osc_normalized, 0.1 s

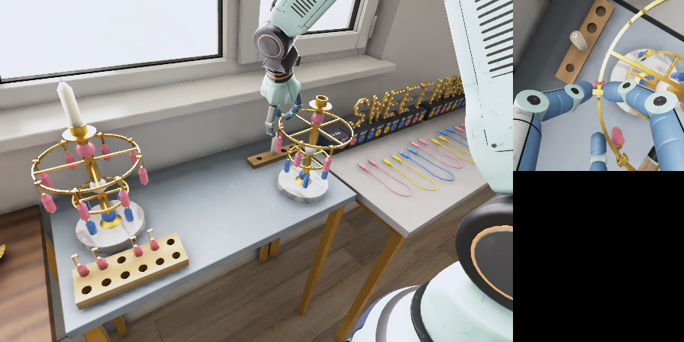R 523 -100 210, 24 -36 -90, -97 -3 -24, 41, tips 0 -14 147, 11 6 146, -51 30 147. Base. Camera -16 363 574, 63 -46 -62, -54 -84 7

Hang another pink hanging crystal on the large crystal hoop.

[0.000, 0.000, 0.000, 0.000, 0.000, 0.000, 0.47, 0.000, 0.000, 0.000, 0.000, 0.000, 0.000, 0.000, 0.000, 0.000, 0.000, 0.000, 0.000]
